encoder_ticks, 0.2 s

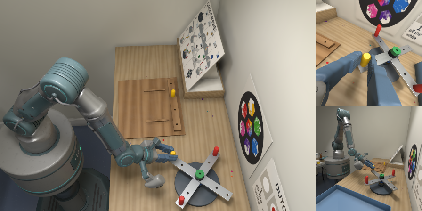R joints 21 35 128 132 42 16, 614 -87 129, 78 24 -58, 29 -96 0, 20. Torso joints 263. Base. Camera 547 -657 1260, 0 60 -80, 100 0 0
2282,2443,3502,3548,2524,2232,20,263,0,0,2048

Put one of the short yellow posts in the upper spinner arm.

2282,2447,3501,3549,2526,2229,0,263,0,0,2048
